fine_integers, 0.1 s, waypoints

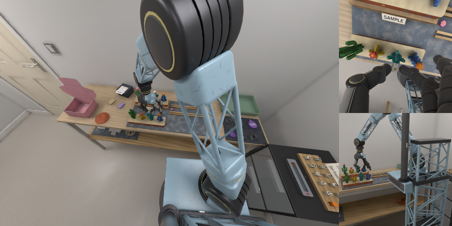R 510 392 996, 0 3 -100, 9 -100 -3, 16, tips 0 -21 176, 30 95 176, 0 18 177, -30 95 176. Camera 13 209 1650, 59 4 -81, 7 -100 0
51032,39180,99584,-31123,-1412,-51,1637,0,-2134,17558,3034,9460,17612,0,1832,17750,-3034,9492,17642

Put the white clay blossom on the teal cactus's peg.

51317,39187,98630,-31107,-1793,-42,190,0,-1400,17261,3034,9471,17603,0,847,17401,-3034,9571,17589
